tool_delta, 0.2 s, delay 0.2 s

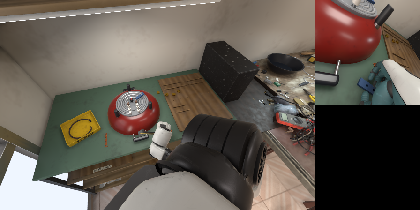R 17 732 364, 0 100 0, 10 0 99, 17, tips 17 25 107, 17 69 108, 6 44 74, -10 41 66, -21 40 59. Base. Head -51 51. Camera 732, 0 78 63, 100 0 0

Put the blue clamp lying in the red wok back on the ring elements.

R500500504500500500493t500505500i500495500m500500500r500500499l500500500 B500500500
